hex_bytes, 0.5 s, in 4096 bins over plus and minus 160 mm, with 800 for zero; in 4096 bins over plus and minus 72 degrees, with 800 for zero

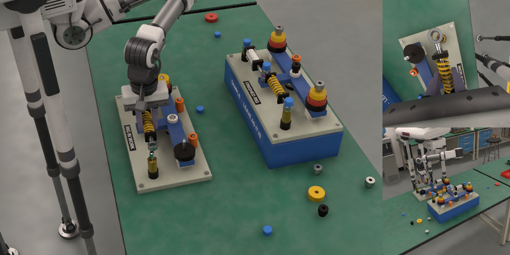R -118 906 1004, 1 100 0, -98 1 -21, 26. Base. Camera 1837, 0 67 74, 100 1 0

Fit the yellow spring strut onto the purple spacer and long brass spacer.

7DE82E8657F67FB7D9FEE800800800
